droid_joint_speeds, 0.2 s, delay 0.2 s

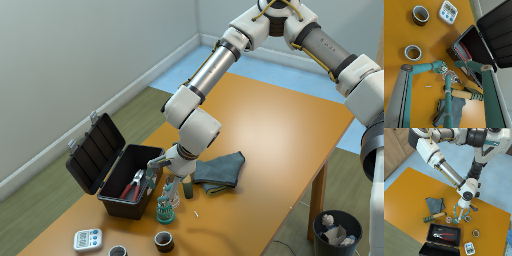R joints -55 147 56 109 -105 60 -34, 615 -106 126, 49 -4 -87, 36 -90 25, 35, tips 0 -24 200, 21 12 200, -21 12 200. Torso joints 254. Camera 132 695 1058, 33 -72 -62, -93 -35 -9

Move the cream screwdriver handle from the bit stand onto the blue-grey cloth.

[-0.07, 0.01, -0.06, -0.01, -0.11, -0.07, 0.07, 0.88, 0.000, 0.005, 0.000, -0.013, -0.007, 0.000, 0.012, -0.003, 0.000, 0.000]
